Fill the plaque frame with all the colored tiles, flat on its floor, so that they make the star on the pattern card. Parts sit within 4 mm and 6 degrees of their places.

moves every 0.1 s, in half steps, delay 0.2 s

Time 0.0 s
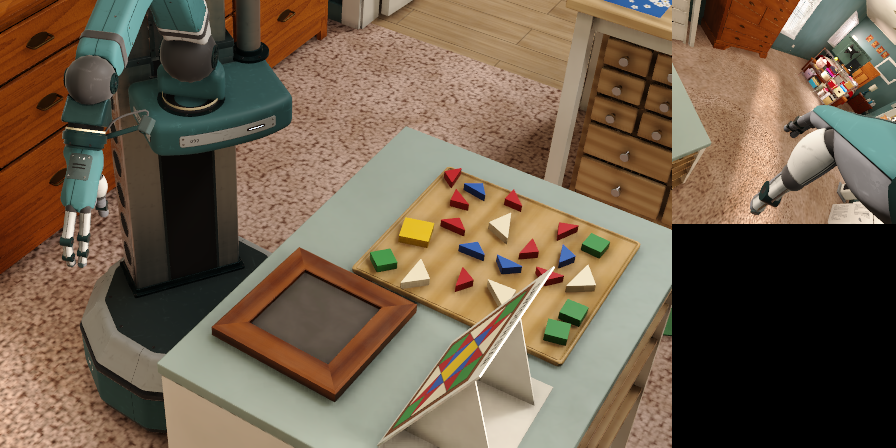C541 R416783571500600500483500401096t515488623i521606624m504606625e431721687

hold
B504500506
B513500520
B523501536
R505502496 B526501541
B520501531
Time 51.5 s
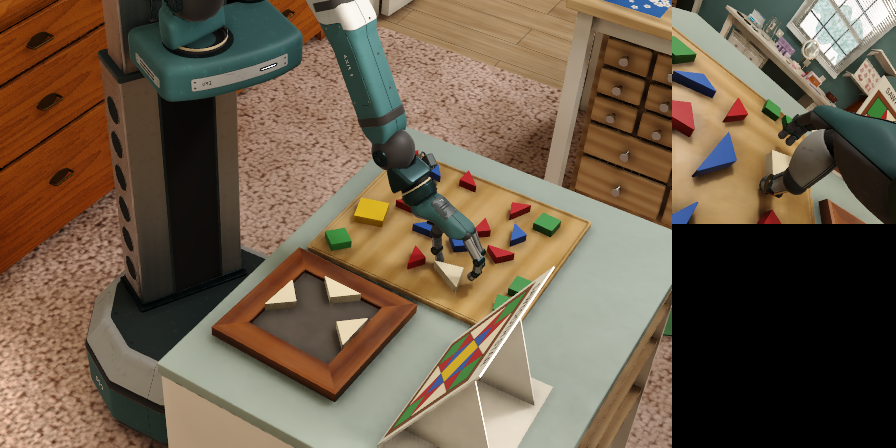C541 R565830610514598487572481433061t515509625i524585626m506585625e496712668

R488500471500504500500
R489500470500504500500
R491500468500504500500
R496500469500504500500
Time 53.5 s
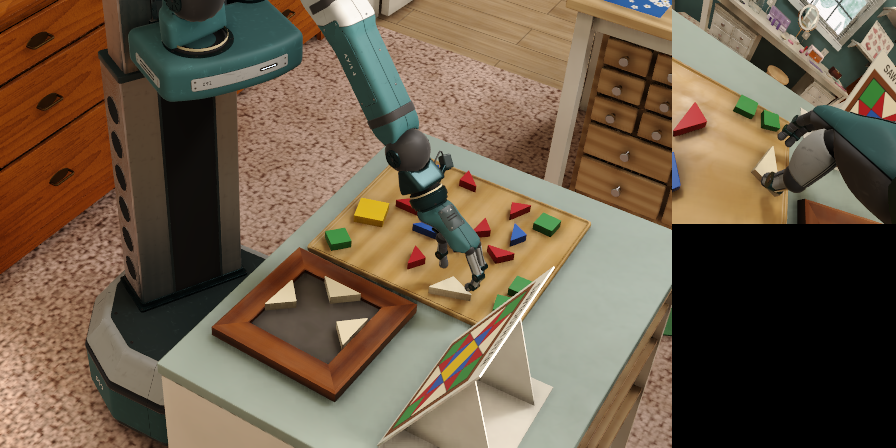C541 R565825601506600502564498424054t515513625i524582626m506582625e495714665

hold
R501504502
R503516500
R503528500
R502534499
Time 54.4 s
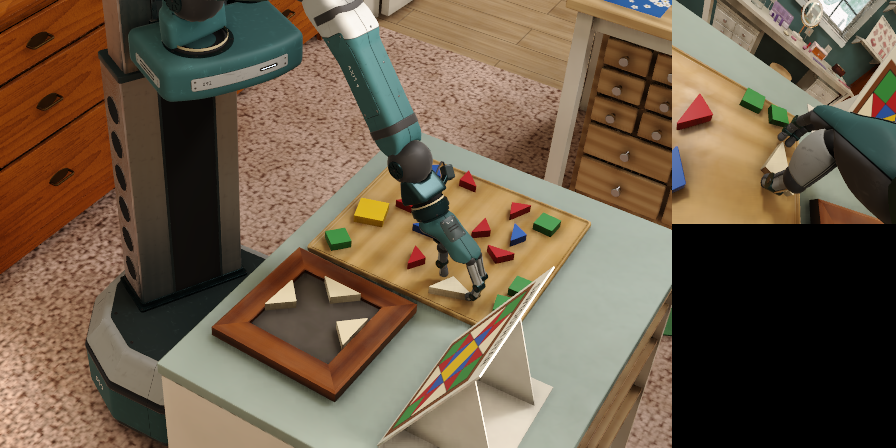C541 R566832601506600502565498424051t515514625i524580626m506580625e497718664

Rt500499500i500499500m500499500
R501500502497494503500t500500499m500499500
R503500503495488507500t500499500
R504500505494486508500
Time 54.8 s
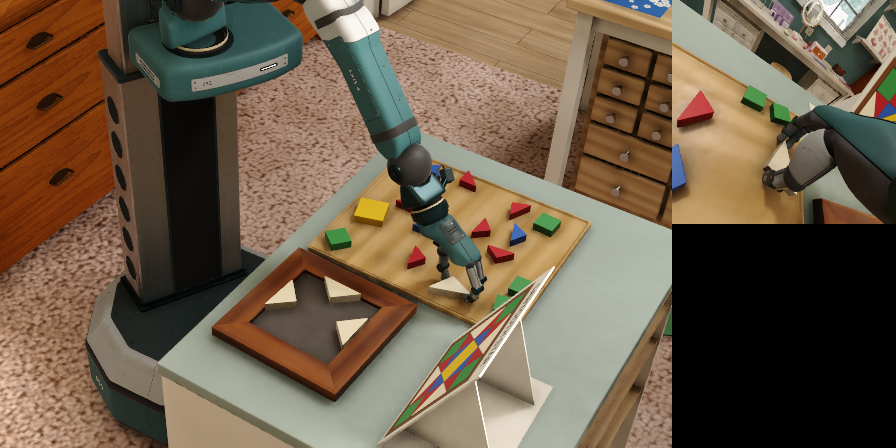C541 R566832601505600501567498426047t515516624i524578626m506578625e497719664

R504500505492486507500i500499500
Rt500505500i500497500m500498500
Rt500504500m500497500
Rt500504500m500498500
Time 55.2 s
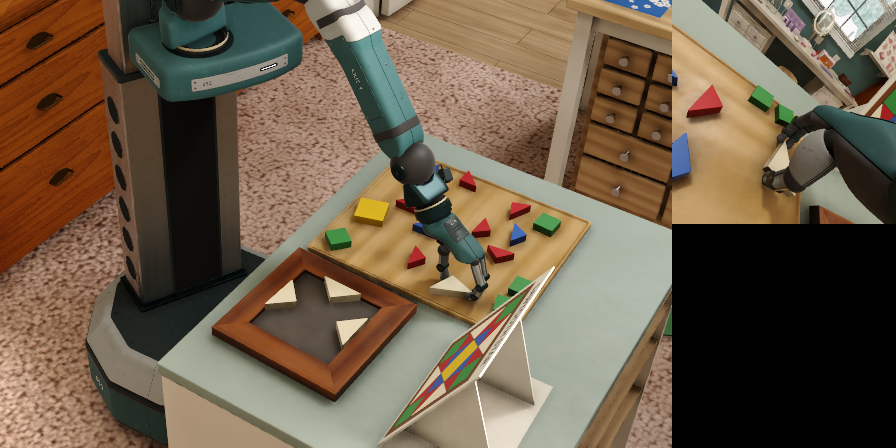C541 R567832601501600497572497431046t515516624i524577626m506577625e498719664

Rt500506499i500498499m500497499
hold
Rt500507499i500497499m500496499
Rm500496499
Ri499497500
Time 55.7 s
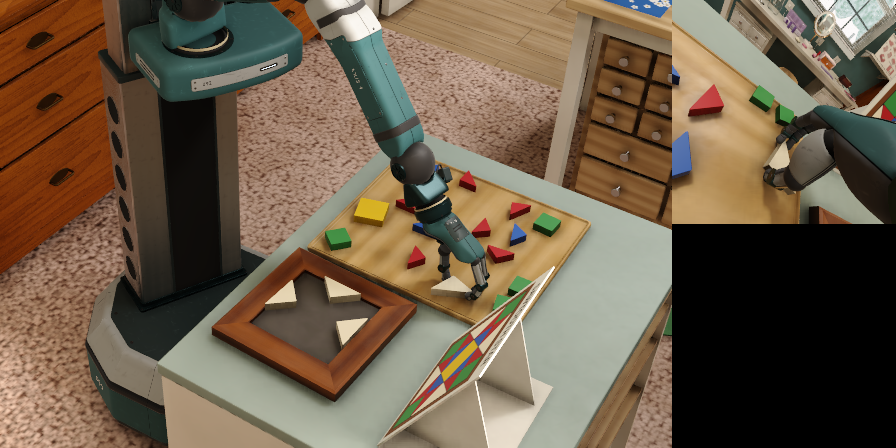C541 R567832601501600497572497431041t515520624i524574625m506576625e498719664

R500496500m500496499
R500482500t500504500
R497462500t500503500i500499500m501497500
R483442493501502502500
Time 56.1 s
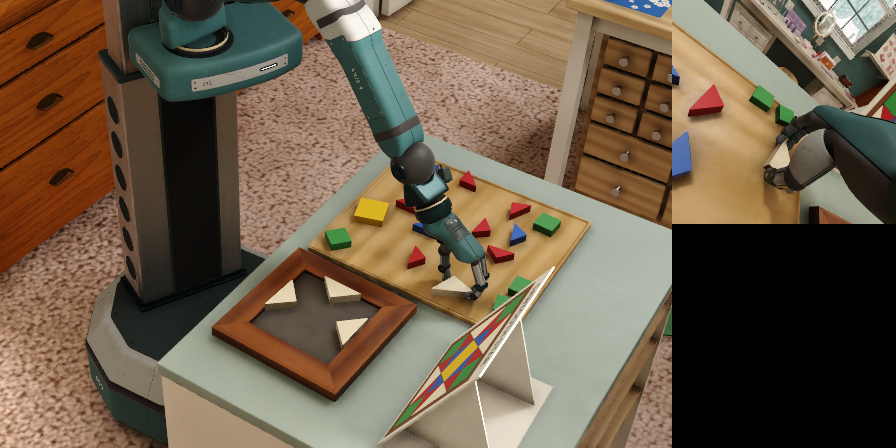C541 R567831601501600497572497431040t515520624i524573625m506575625e497718664

R463432482501506502500t500502499i499500500m501498500
R429452464502514499500
R398478448502522499500t500501500m500499500
R379498438502526499500i500501500
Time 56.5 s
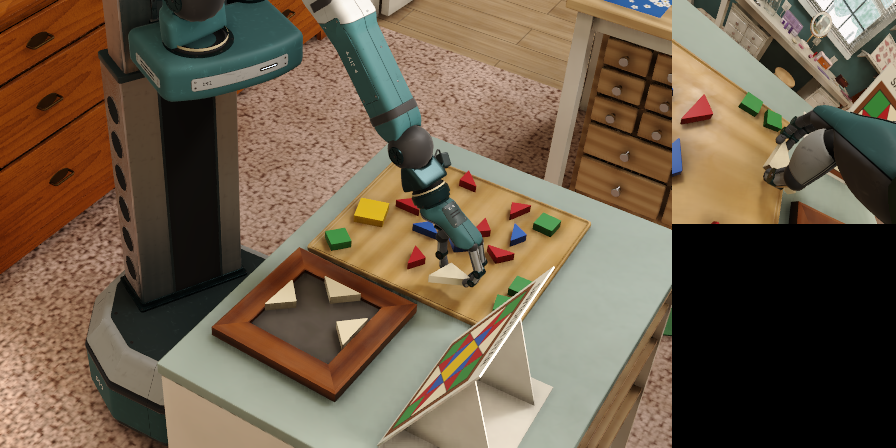C541 R562820599501600498570498429040t515519624i524573625m506575625e491709666

R375500437502528499500t500502500m500498499
R372500436502528499500
R372500436502528499500
R369500436502528499500i499500500
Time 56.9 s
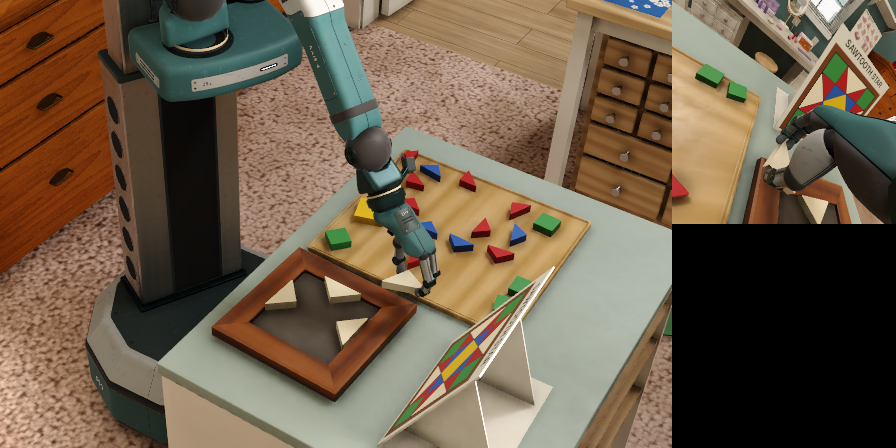C541 R538819587502600499556498417041t515519624i524574625m506576625e481705661

R372502436500526500500i499499500
R379510441500522500500t500503500
R392520446500518503500
R418526461500512503500
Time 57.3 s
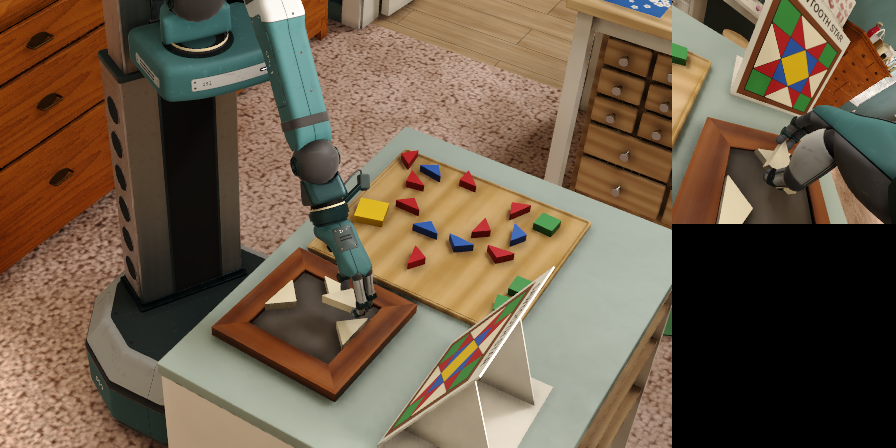C541 R510820573503600499537498407041t515519624i524574625m506576625e470705656

R446524475500506503500
R473514487498502501500t500502499
Rt500501500m501498500
Ri500501500
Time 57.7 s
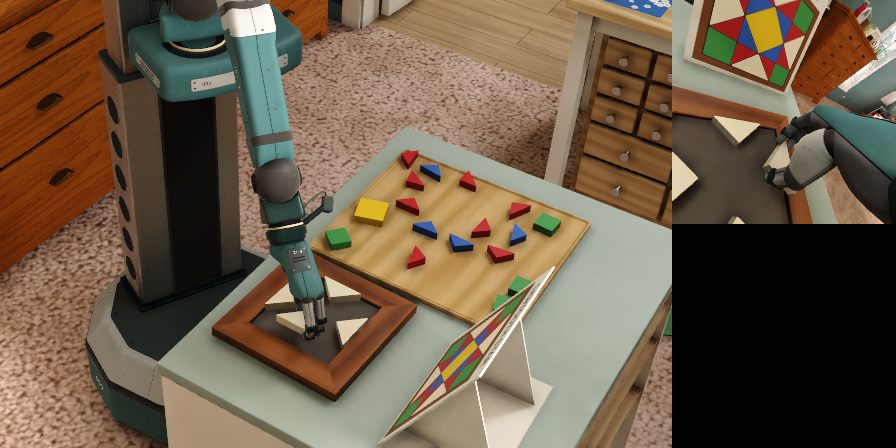C541 R498824567501600499531498405040t515519624i524574625m506576625e466708651

Rt500502500i500500501
R498500501500500500500
hold
R500502500t500501500
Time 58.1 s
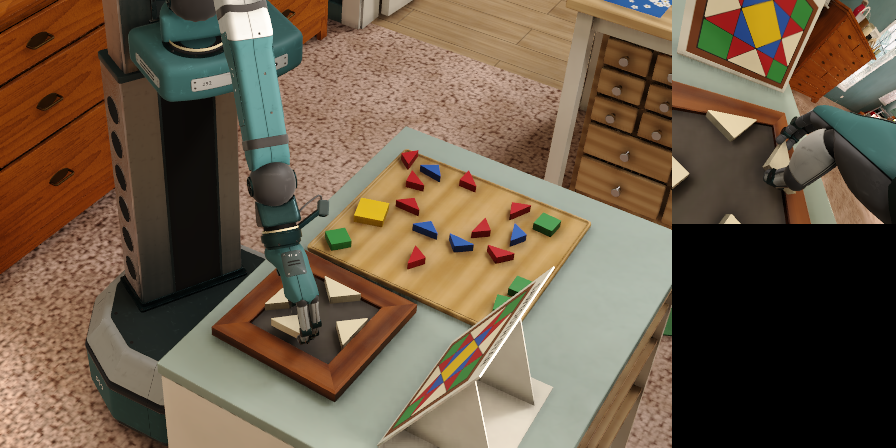C541 R498824567501600498531498405041t515519625i524574626m506576625e466708651

R500506497m500499500
R500512497i500501499
R499518498
R498518501
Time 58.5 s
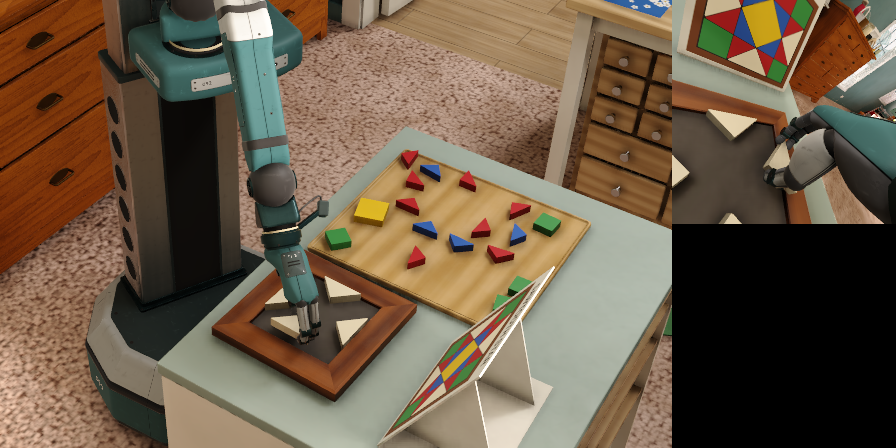C541 R498826567501600498531498405041t515519625i524574626m506576626e466709651

R500516500
R499510498t501500500
R497504497
R497500497
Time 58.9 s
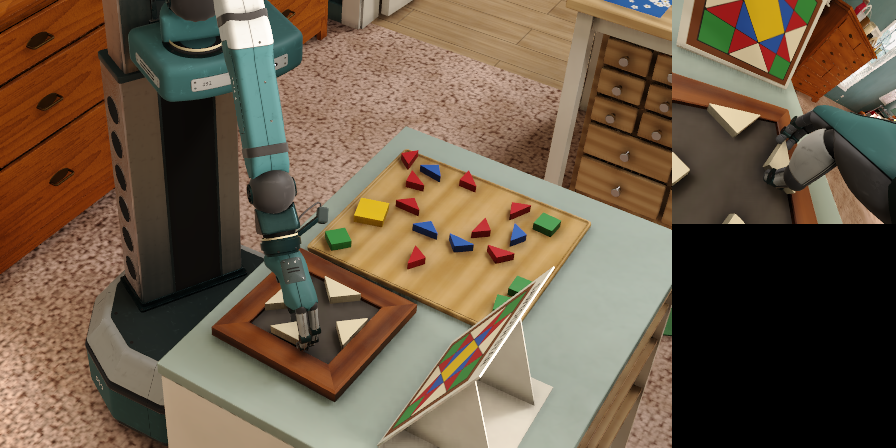C541 R498829567501600498531498405041t515519625i524574625m506576626e466711649

R499500498t500502499i499500500
Rt500501500
Rt499500500i501500500m500501500
R498500501t500497500i500502500m500502500
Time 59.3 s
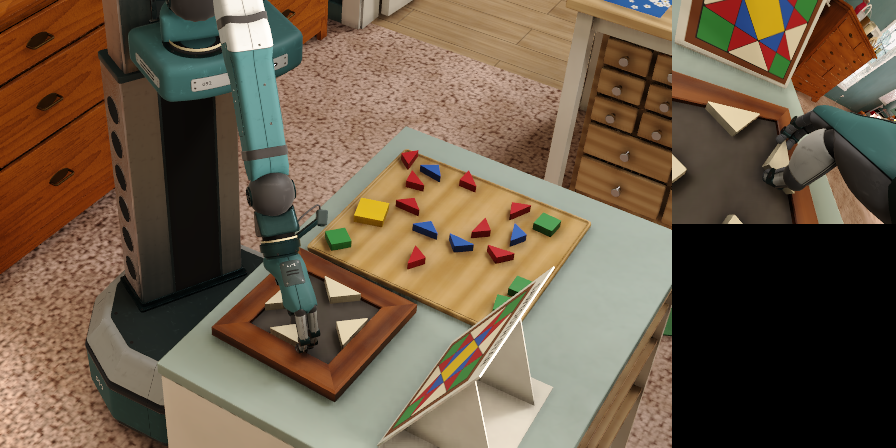C541 R497829566501600498531498405041t516519624i524574625m506576626e466711649

Rt500495500i500505500m500505500
hold
hold
hold
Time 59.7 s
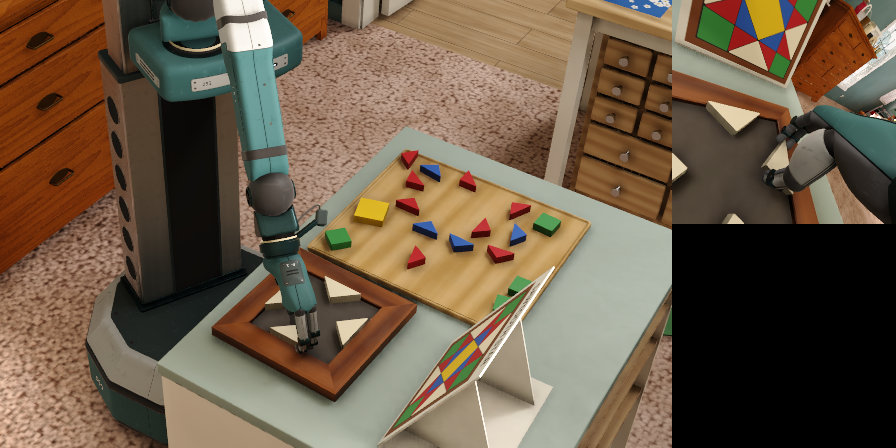C541 R497829566501600498531498405048t516515624i524577625m506579626e466711649

hold
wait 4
R500482500
R497468500496502498500t500494500i500505500m500505500
R486472496482502495500i500506500
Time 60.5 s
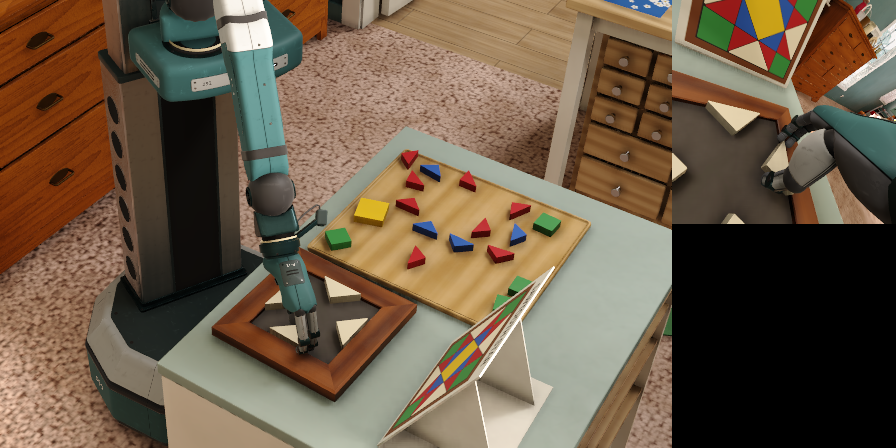C541 R497828566501600498531498405051t516514624i524579625m506581626e466711650

R475492493468504491500
R481514493475504493500
R490526495489502496500
R498520494
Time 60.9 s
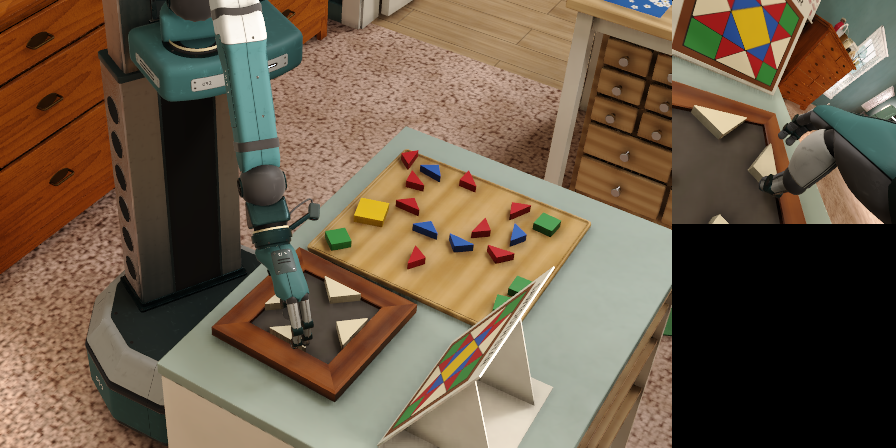C541 R494826565506598482528481406062t515508624i524585625m506586626e464709650

R499508493
R499500493
hold
hold
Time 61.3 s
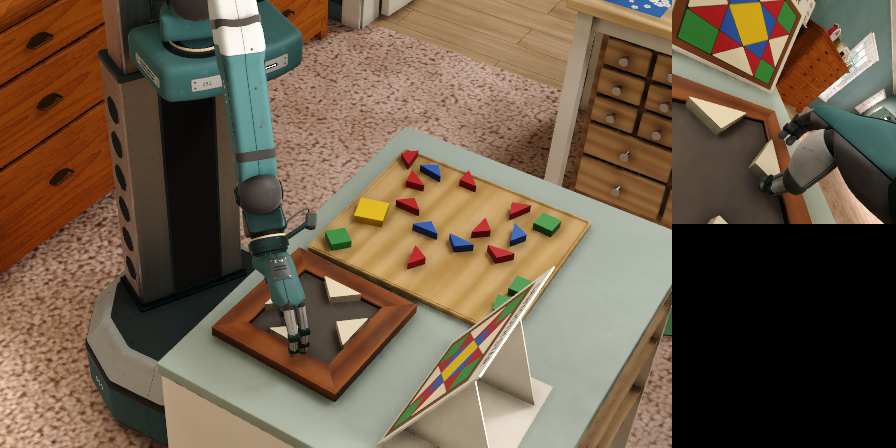C541 R494828563506598482528481406062t515508624i524585625m506586626e464711649

hold
R500486503t500501500
R500472506
R500464506
R500466503
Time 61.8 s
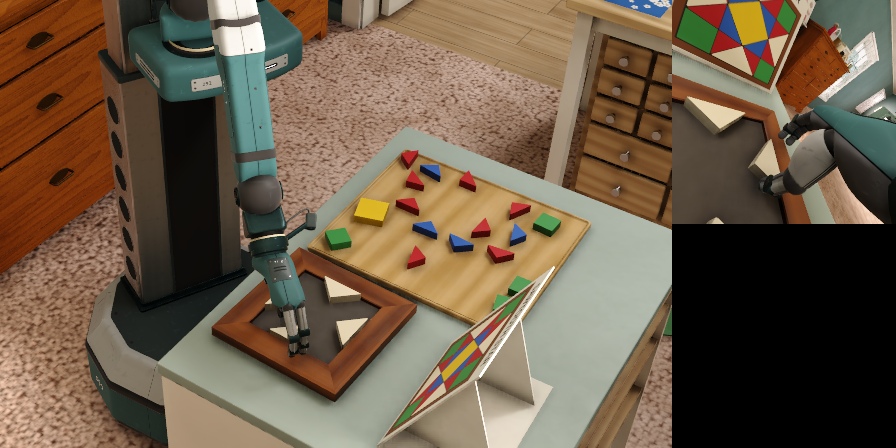C541 R494826563506598482528481406062t515508624i524585625m506586626e464709650

R500478500
R500492500
hold
hold
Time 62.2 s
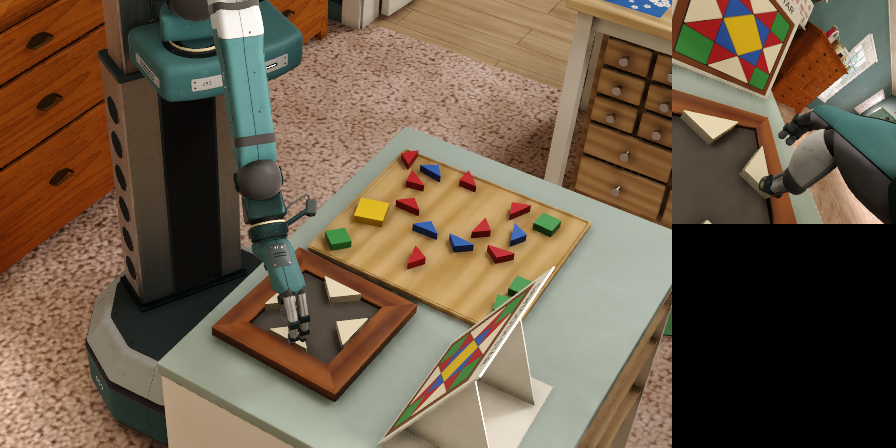C541 R494821564506598482528481406062t515509624i524585625m506586626e463706652

Rt499499500i499501501m500499500
Rt500495500i498507501m499488496
Rt500488501i495513501m499470481
Rt500483499i494516499m499463463
Rt500484498i494513497m500472460
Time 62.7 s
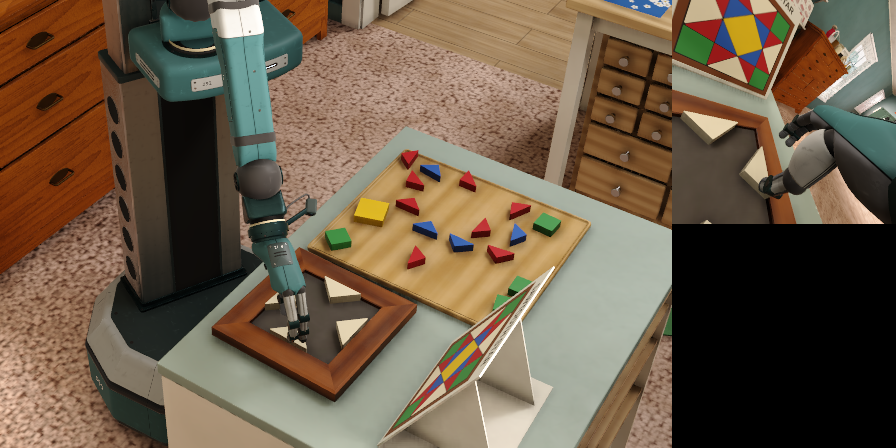C541 R494821564506598482528481406064t515503625i522592626m505572620e463706652

Ri495507498m501487471
Rm501496484
Ri499503499m501499492
hold
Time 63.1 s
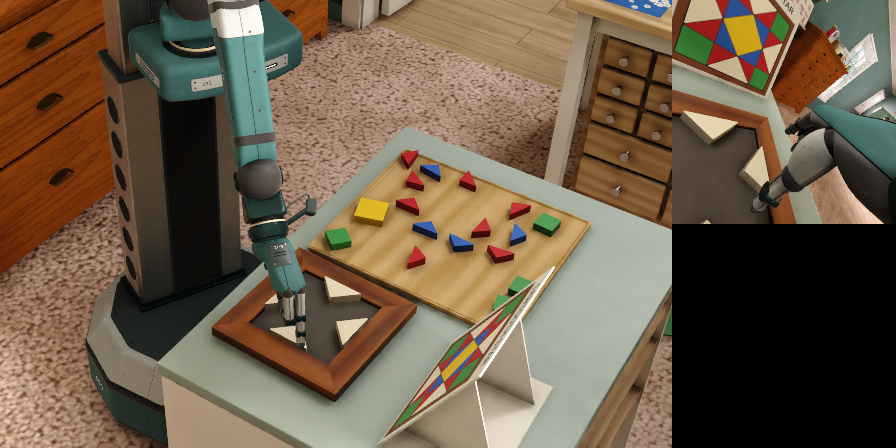C541 R494821564506598482528481406071t515488623i515604624m506544579e463706652

R507496502500498500500t500512501i500484501
R520492504500494503500i500488502
R545490511500486506500t500515501i500487501
R577494521499476511500t500512500i500489500
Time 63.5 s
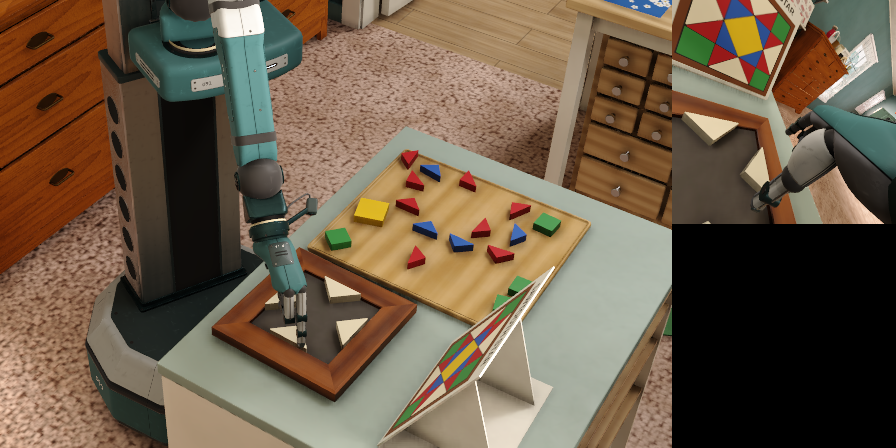C541 R495820564505598482530481407057t515497624i515593626m506544575e464705653

R604498528499468514500t500513500i500489500
R621500535498462515500t500513500i500490500
R628500537496460517500t500503500i500499500m500500499
R631500537496460517500t500506500i500495500m500500497
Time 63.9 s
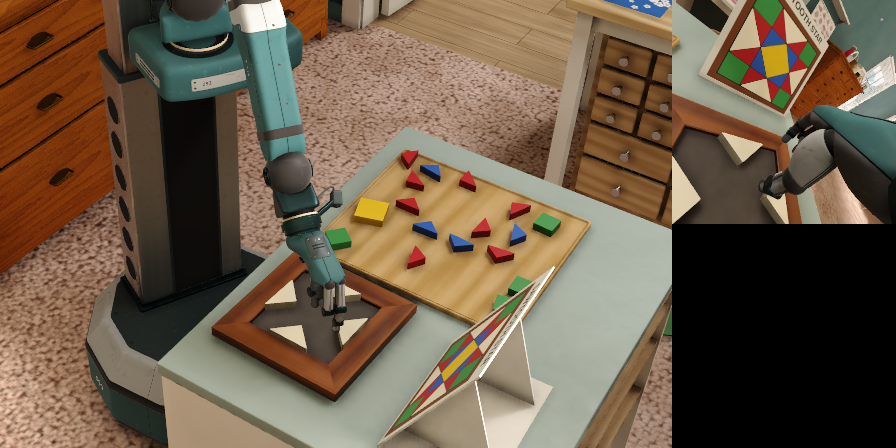C541 R514819569500598481550484415037t515511624i515582626m506544575e472706655

R632500538498462515500t500502500i500497500m500499500
R632500538495462515500t500502500i500496500m500499500
R631500540493462514500t500501500i500499500m500500502
R631500540493462514500
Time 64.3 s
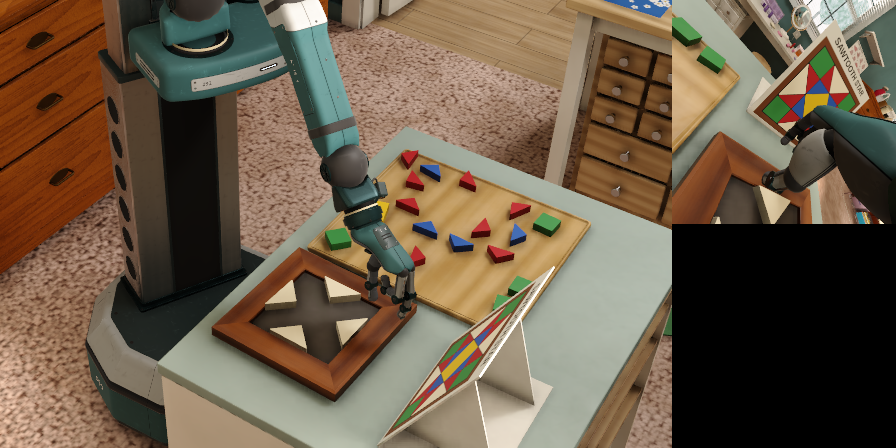C541 R540819577494597477574489433030t515515624i515578626m506543574e483710658

R631500540493462514500
R631500540493464514500
R624506538494468511500
R613518534495474507500
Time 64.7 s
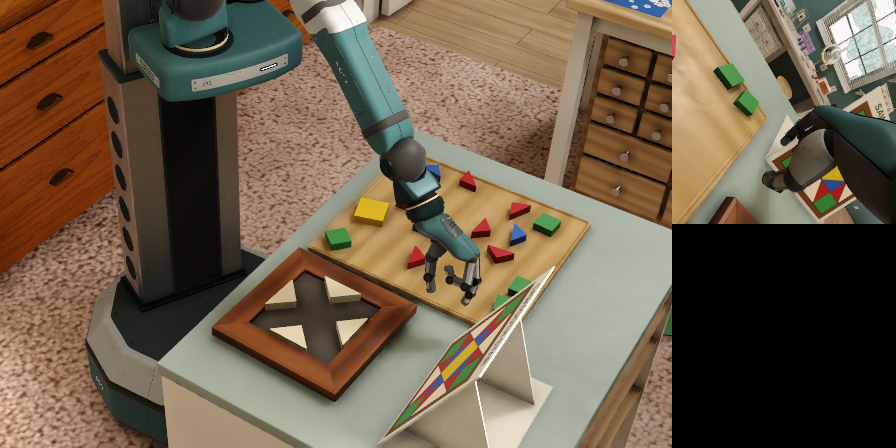C541 R569819585490595470591496458030t515516624i515578626m506544575e495718662

R589526528498482504500
R560528519498490501500
R533520511
hold
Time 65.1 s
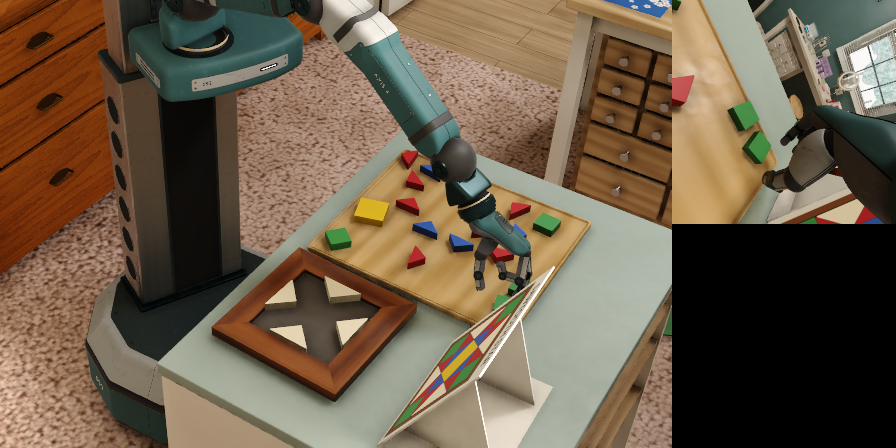C541 R585824590491594468595499469030t515516624i515578626m506544575e503730663

R505502503
hold
R501500502500500500500
hold
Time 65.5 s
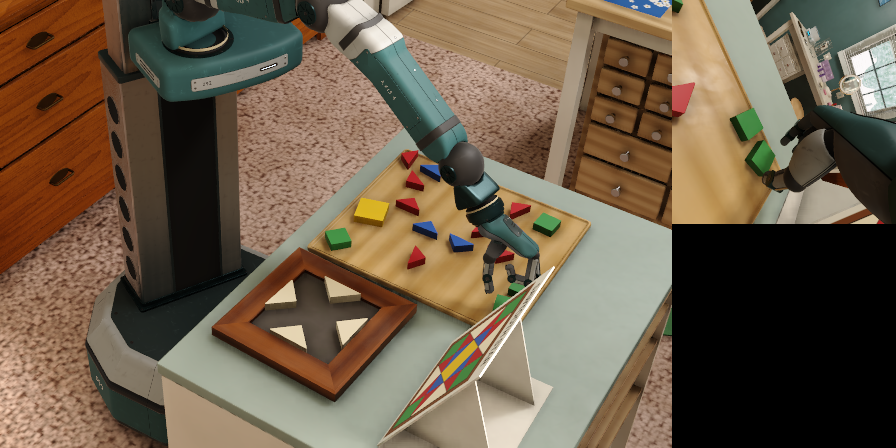C541 R586825590491594468595498469030t515516624i515578626m506544575e504732664

R500506500
R498520501
R497532500
R499534498
R500526500t500505500i500494500
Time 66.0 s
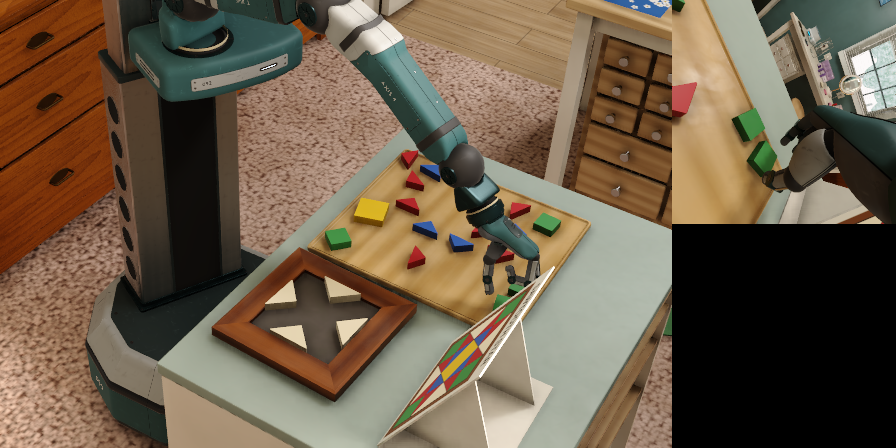C541 R586828590491594468595498469030t515516624i515578626m506544575e505734663

R500512500
Ri500494500
R500500500t500501500i500498500
Rt500504499i500495499m500500498
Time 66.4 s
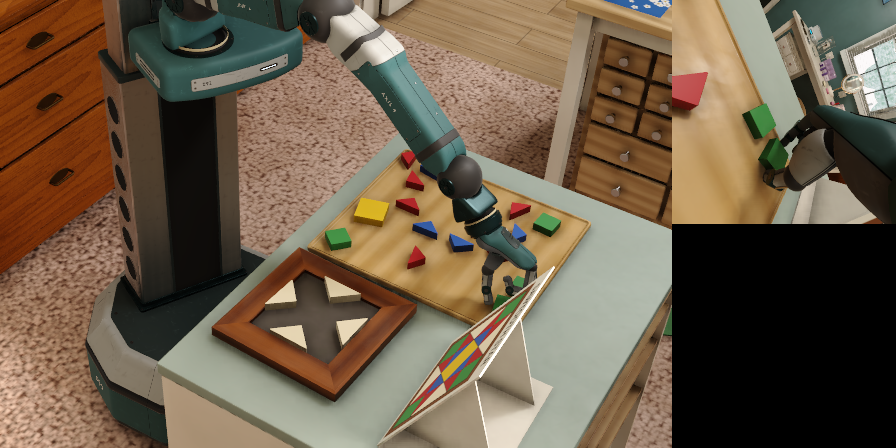C541 R586832590491594467595498469024t515519624i515573626m506544575e505736663

Rt500505499i500494499m500500497
Rt500506499i500493499m500500497
Rm500500497
R498500501496496501500m500500497
R500502503489488502500m500500497
R500502503483482505500m500500497
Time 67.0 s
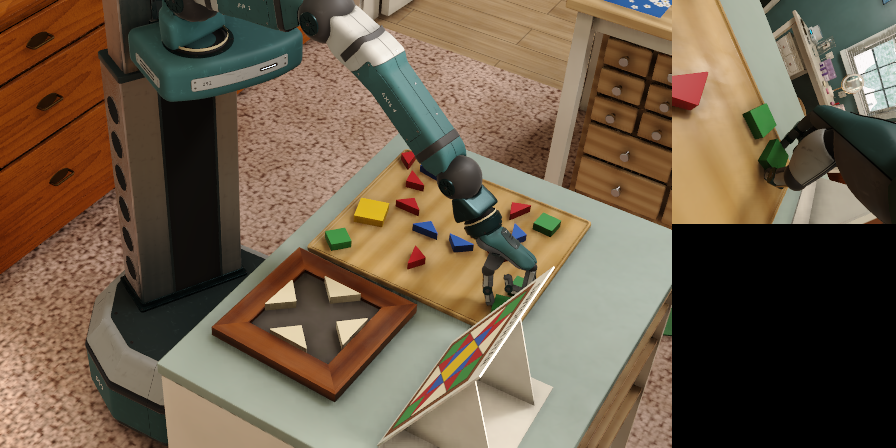C541 R586832590491594467595498470022t515520624i515571626m506544570e505736663

R500502503478478506500
R500502503484486503500
R498500501498498501500t500504500i501495499m500500499
R499500498507506499500
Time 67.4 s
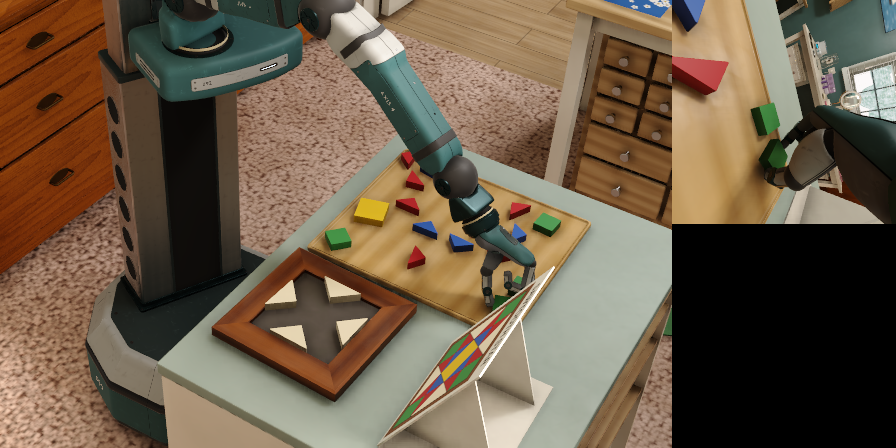C541 R586832590494589454598498482022t515520624i515571626m507544567e505734664

Ri501496499
Rm500500501
Rt500504499
Rt500505499
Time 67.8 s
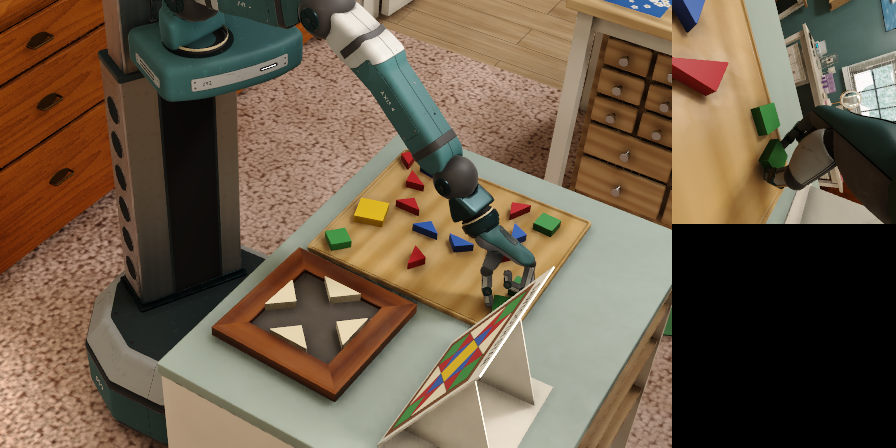C541 R586832590493590457598498480022t515520624i515571625m507544568e505735663

R500492500t501506499i501494499
R500476500t501507499m500500498
R493454501i501493499
R480434502500502500500m500501498
R451438505500506500500i500493499m500501498
R411464511502510499500
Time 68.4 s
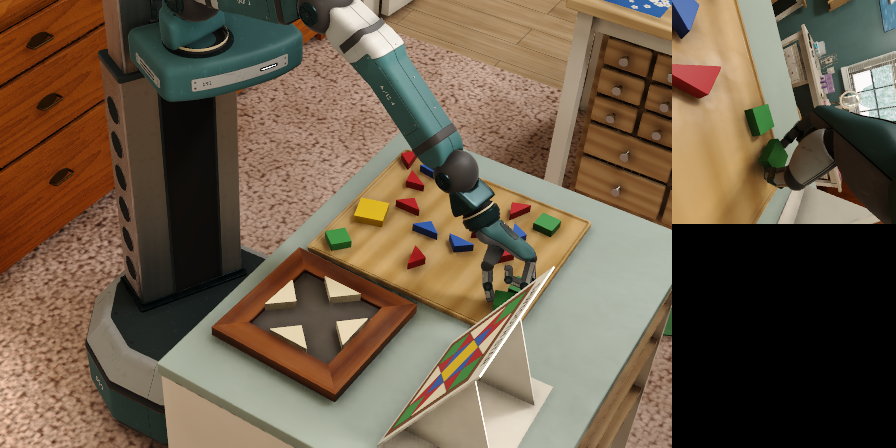C541 R584824590493590457598498479022t515521624i516571625m507544566e503728665

R380488515503514500500
R369498514503514500500
R369500514503516500500t500506499i501495499
R367500513503518500500t500505499m500500501
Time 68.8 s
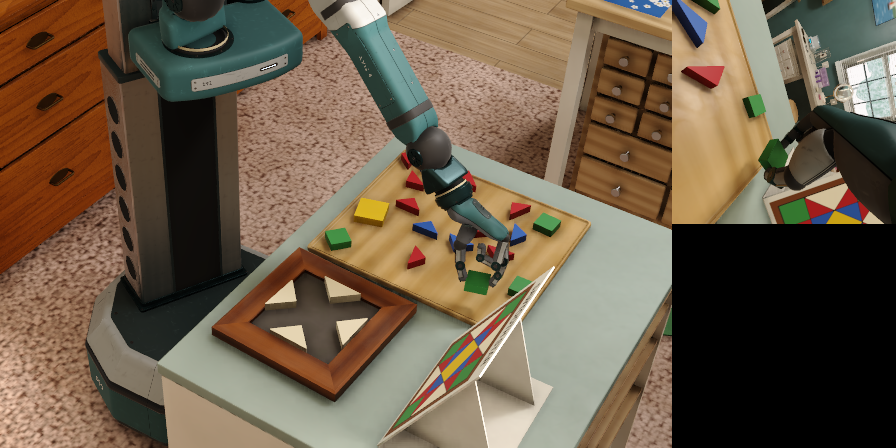C541 R563819593490590458596497471022t515521624i515570626m507545565e494711666

R365500512503518500500m500499502
R365502512503518500500
R365502512503520500500t500506499i500494499
R365502512502522499500t500507499m500500499
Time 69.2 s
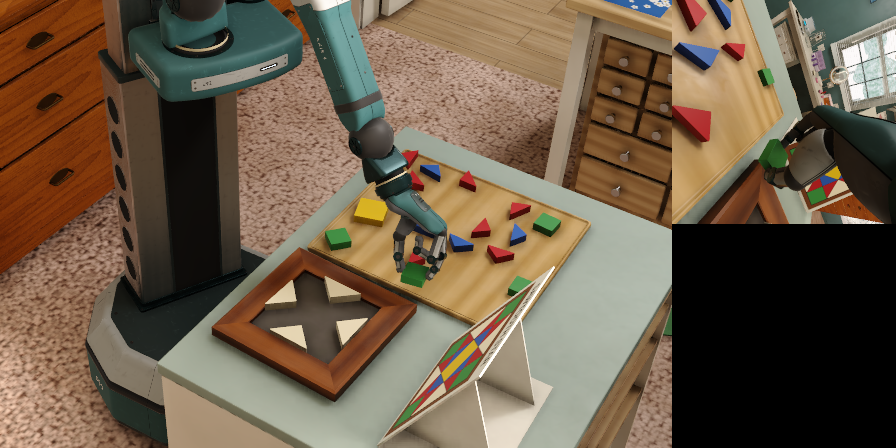C541 R536819597486591461591497460022t515520624i515570625m507544566e483700667

R369506511500520500500
R379516511500518503500i501493499
R402524506501514504500
R432526504500508503500i501494499
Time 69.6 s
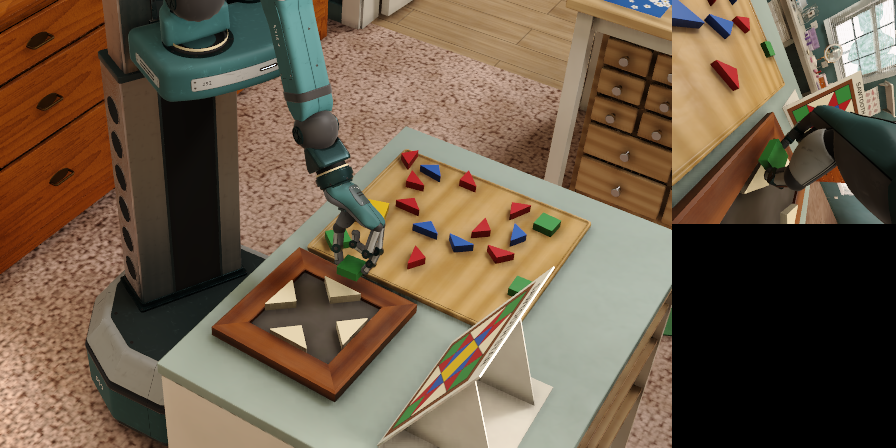C541 R513820600482591463586496449022t515521624i515571625m507544565e473695668

R460518500500504503500t501506499
R480508499t501505499i501495499
Rm500500501
hold
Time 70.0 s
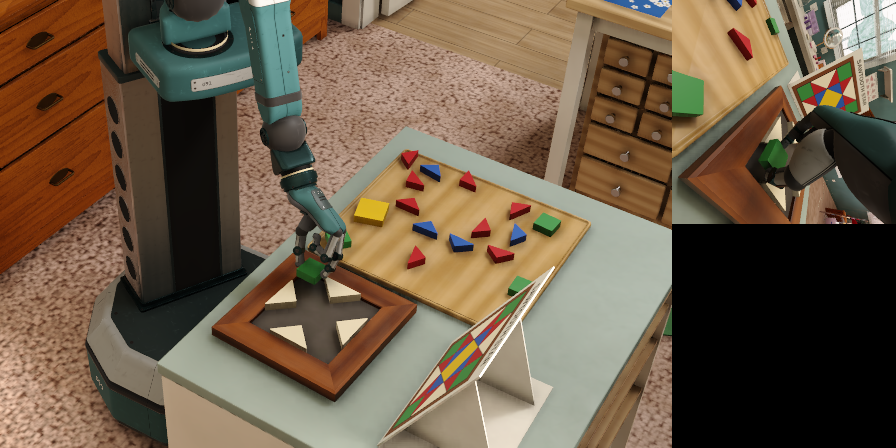C541 R502824601478591464583498444022t515520624i515570626m507544565e470695665

R499500498500500500500t500507499i501494499
hold
R500502500m500500499
R501504502498498501500
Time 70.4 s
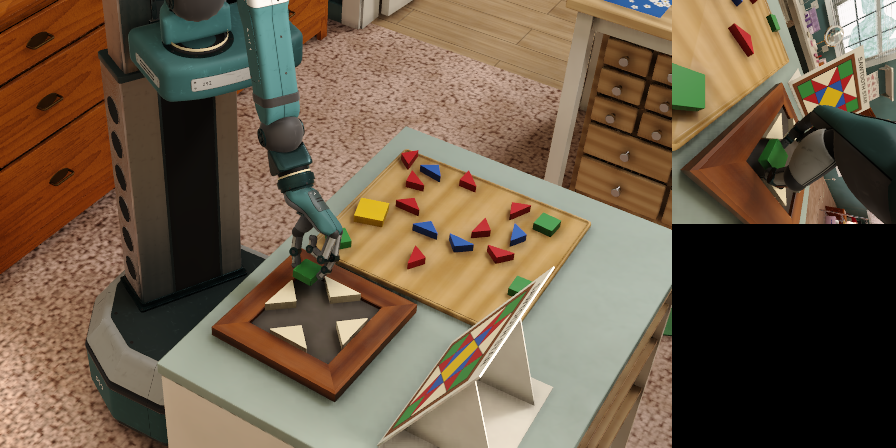C541 R501824600478591464583498444022t515520624i516570626m507544566e470695665

R501508502497496503500
R501514502497496503500m500501499
R500520500
R500520500
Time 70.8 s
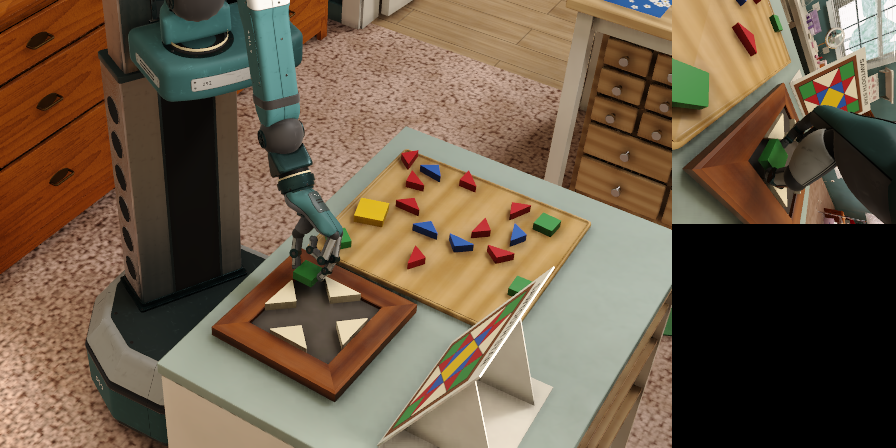C541 R501826601477590462584498446022t515520624i516570626m507544565e471697664

R500514500
R500506503
R498502507
hold
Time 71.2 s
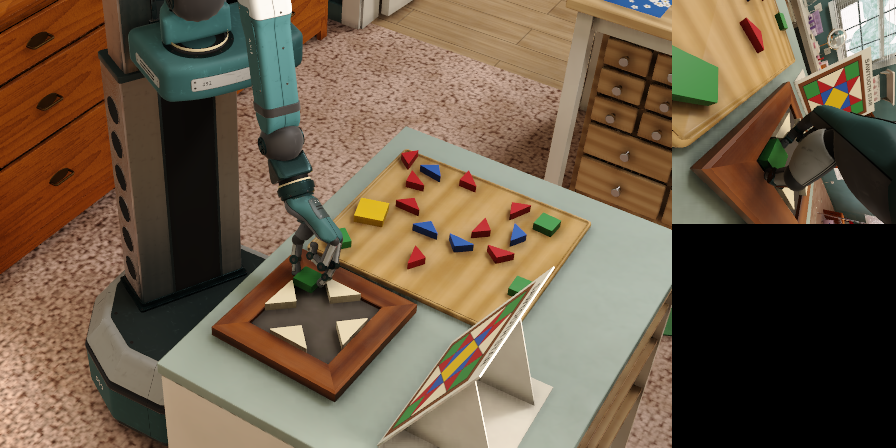C541 R501829601477590462584498446022t515521624i516570626m507545565e472699662

Rt501505500i500495499
Rt500502500i500498500
Rt500499500i500501500
Rt500497500i500503500
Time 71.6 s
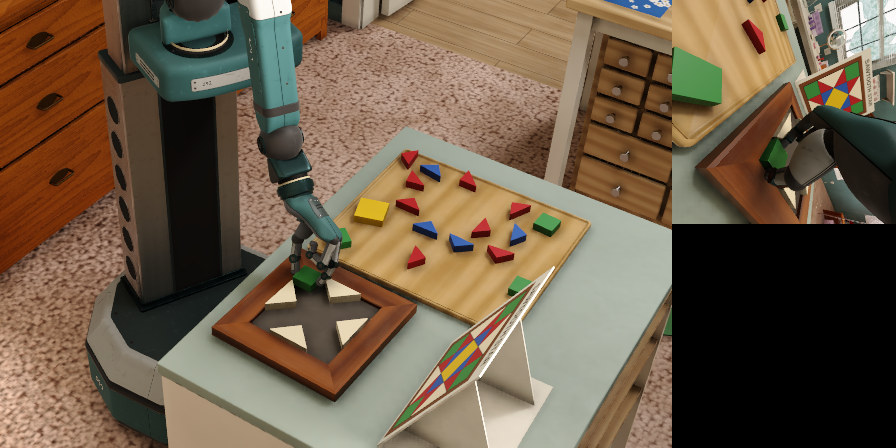C541 R501829601477590462584498446023t514520624i515571626m507545565e472698663

Rt500496500i500503500
hold
hold
Rt501498500
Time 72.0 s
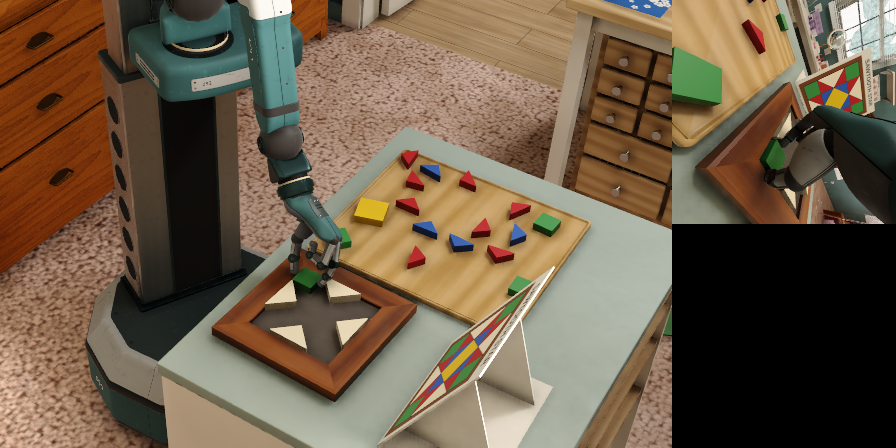C541 R501829601477590462584498446028t514517624i515574626m507545565e472698663

hold
R498498501
R500484500
R504466502i500503500m500500501
R529454512502498496500m500499505
R559454522506498492500m500500506
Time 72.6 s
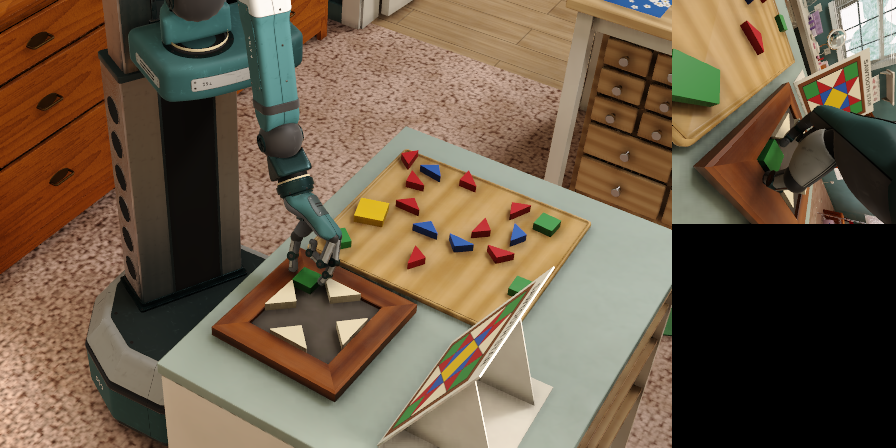C541 R501825602478590462584498446029t515516624i515576626m507545565e471696665

R591470534511496488500m500500506
R614486541514496485500m500499505
R623498546515496484500
R626498549517496485500
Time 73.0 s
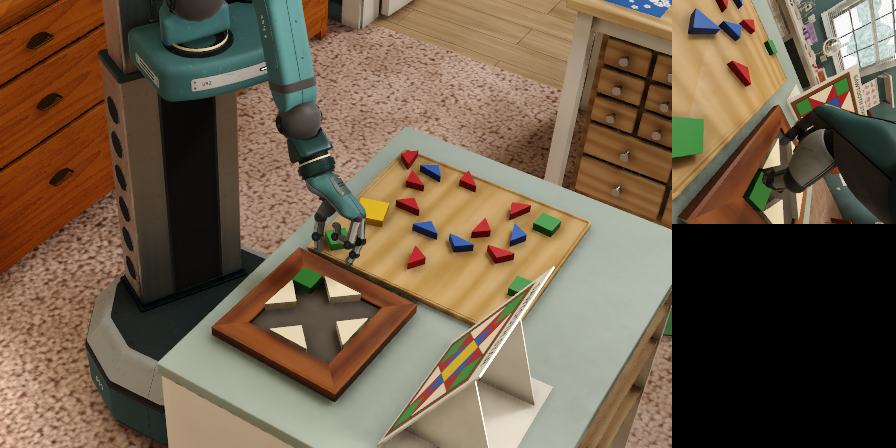C541 R517819608485594468585495447030t515516624i515577626m507544572e475693671

R627500551517496485500m500500501
R630498551517498485500
R630500551518498487500
R627500551518500487500
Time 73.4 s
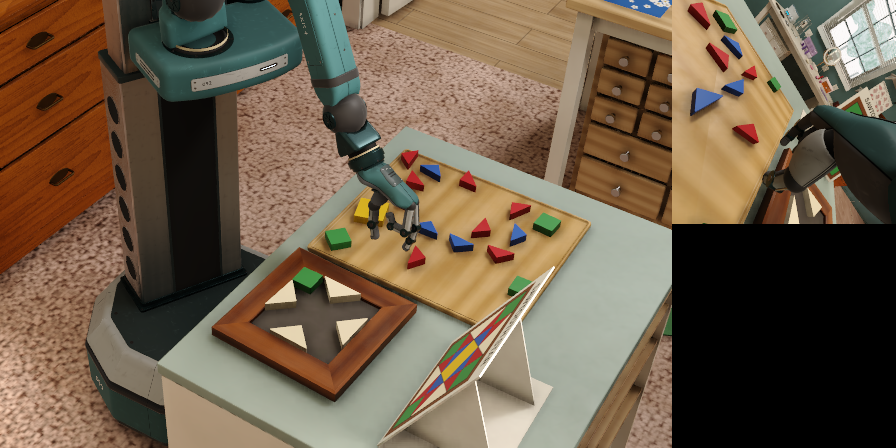C541 R543819618495598479585493448029t515516624i515577626m507543574e485696675

R627500551516502488500
R628498552518502490500
R627498551518502490500
R627500551518504490500
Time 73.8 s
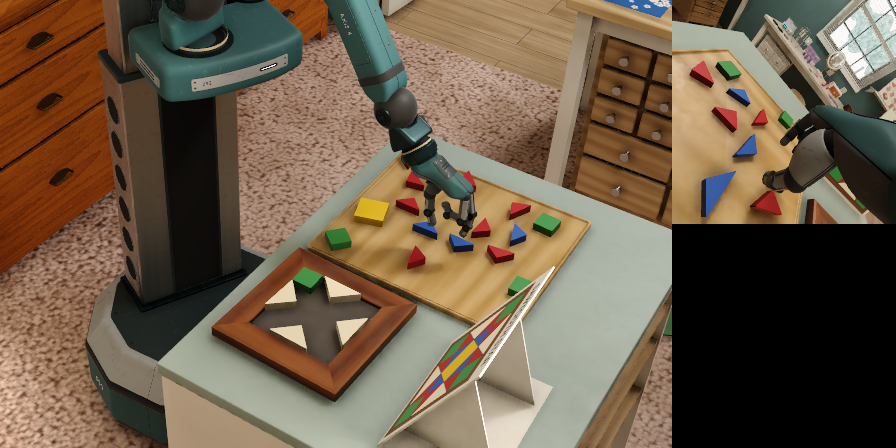C541 R572819629503600493584494447030t515516624i515577626m507543574e495702679

R626500549519506491500
R623502549517506493500
R617512546515506492500
R602522541513504494500
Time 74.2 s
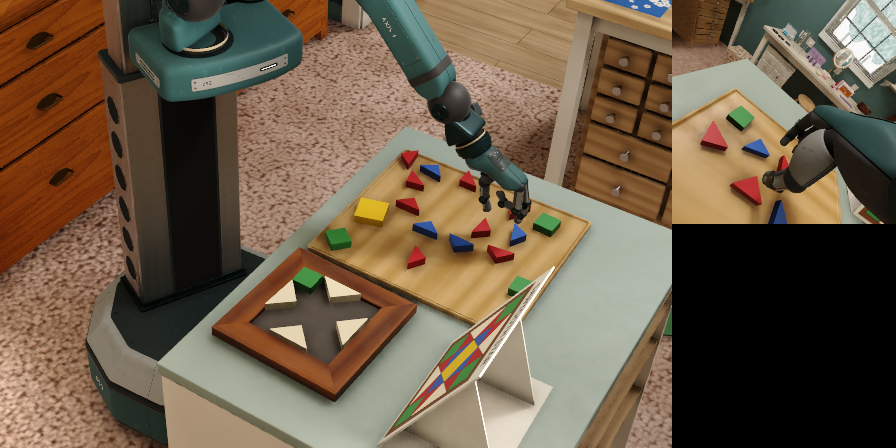C541 R597820640508600505582497443030t515516624i515577626m507543574e506711682

R575528530509502495500
R547526520
R521516508
R507504502500500497500
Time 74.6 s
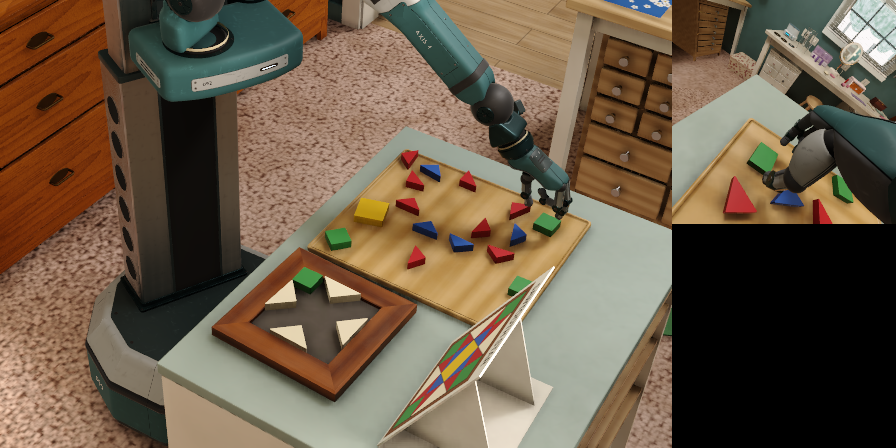C541 R611824645510599511581498442030t515516624i515577626m507543574e514723684

hold
hold
R500514500
R500528500
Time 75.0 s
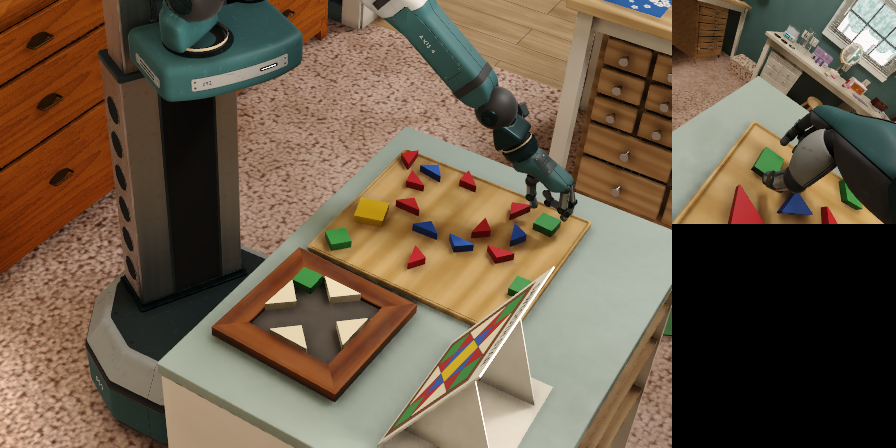C541 R612825646511599511581498442030t515516624i515577626m507543574e515724684

R500534500
R500530500t501505500i500494499
R500520500
Rt500505500
